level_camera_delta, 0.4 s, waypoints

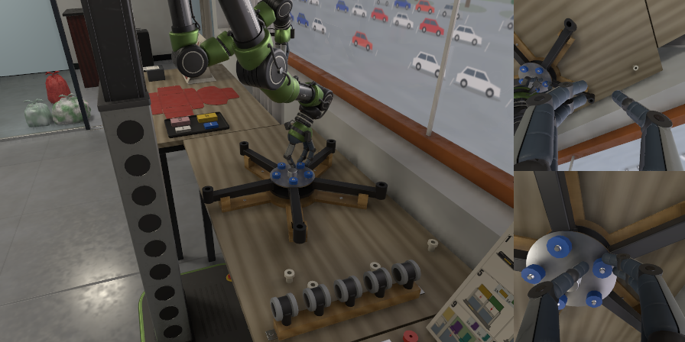R 126 645 1158, -1 100 0, 82 1 57, 26, tips 0 -24 144, 12 12 144, -12 26 146. L 87 379 1427, 0 100 0, 30 0 96, 36, tips 0 27 145, 12 -25 146, -12 -26 146. Base. Camera 740, -2 50 86, 100 3 0

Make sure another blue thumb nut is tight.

R508498495499502499513t500496501i500516503m500500500 L502500498500500500500t500500500i500500500m500500500 B500499499
